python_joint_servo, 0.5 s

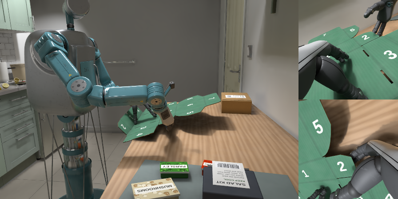R joints 46 33 -31 62 85 -80 66, 540 -207 930, -21 94 -26, 47 -14 -87, 84, tips 15 -3 124, 21 96 125, 4 96 125. L joints 23 12 -64 103 -27 -54 78, 436 -70 876, 34 -40 -85, -91 7 -40, 96, tips 16 9 124, 21 -102 125, 5 -102 125. Torso joints 361. Base. Camera 585 -1217 1230, -10 97 -21, 99 10 -4
right.servo_j([0.810, 0.583, -0.541, 1.083, 1.489, -1.393, 1.148])
right.gripper.move(0.084)
right.move_thumb(0.015, -0.003, 0.124)
right.move_index(0.021, 0.096, 0.125)
right.move_middle(0.004, 0.096, 0.125)
left.servo_j([0.397, 0.215, -1.118, 1.790, -0.474, -0.943, 1.356])
left.gripper.move(0.096)
left.move_thumb(0.016, 0.009, 0.124)
left.move_index(0.021, -0.102, 0.125)
left.move_middle(0.005, -0.102, 0.125)
torso.move(0.361)
base.move(0.000, 0.000, 0.000)

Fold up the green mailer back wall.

right.servo_j([0.959, 0.419, -0.655, 0.985, 1.400, -1.476, 1.111])
right.move_index(0.021, 0.097, 0.126)
right.move_middle(0.004, 0.097, 0.125)
left.servo_j([0.386, 0.212, -1.116, 1.776, -0.509, -0.927, 1.376])
left.move_thumb(0.015, 0.008, 0.124)
left.move_index(0.021, -0.101, 0.126)
left.move_middle(0.004, -0.102, 0.125)
